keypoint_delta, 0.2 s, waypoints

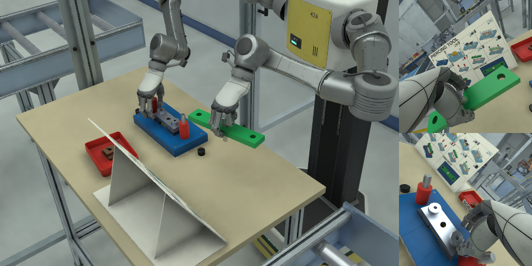R -209 914 1383, 0 100 1, -53 1 -85, 40, tips 14 20 134, 26 77 135, 7 76 135, -11 43 71. L 31 790 1097, 0 100 0, 63 0 78, 41, tips 14 -21 134, 26 -78 135, 8 -78 135, -11 -47 60. Base. Camera 986, -3 59 81, 100 5 0

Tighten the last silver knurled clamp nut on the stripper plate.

R544498496495501494502500502t501505500i499501500m500499500r500500500 L502497499490501490508501514t501456484i497523493m498522491r500501500
